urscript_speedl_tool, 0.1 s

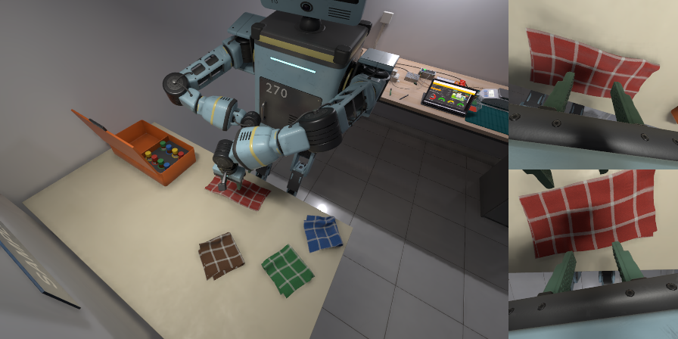R -6 737 675, -12 96 -24, -92 -1 39, 54. L -48 734 579, 8 98 18, -92 0 39, 54. Base. Camera 831, 4 74 67, 100 -6 0

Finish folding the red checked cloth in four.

speedl(in_tool([0.004, -0.010, 0.094, -0.08, -0.09, 0.13]), a=5) # right
rq_move(130) # right
speedl(in_tool([0.007, 0.006, 0.107, 0.02, 0.01, 0.13]), a=5) # left
rq_move(130) # left
set_base([0.000, 0.000, 0.00])
